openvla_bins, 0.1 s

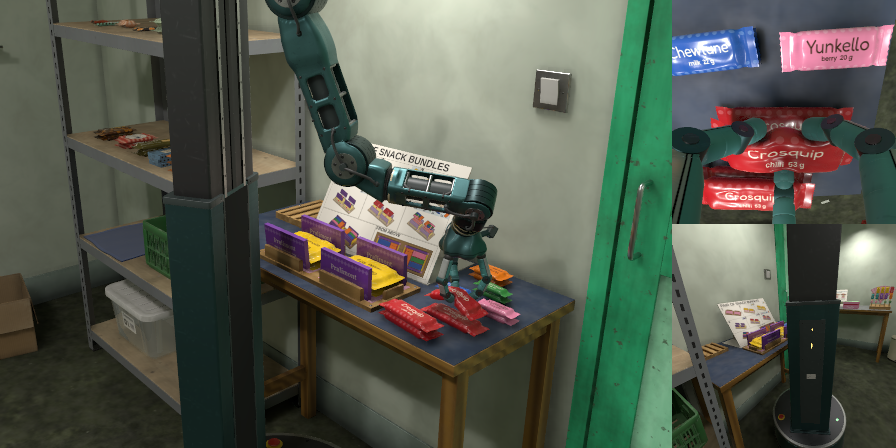R 264 147 1537, -1 94 34, 15 34 -93, 36, tips 0 -26 152, 23 13 152, -24 14 152. Base. Camera 730, 1 -94 -34

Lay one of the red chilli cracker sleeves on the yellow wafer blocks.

128 128 128 128 128 128 57 128 128 128 128 128 128 128 128 128 128 128 128
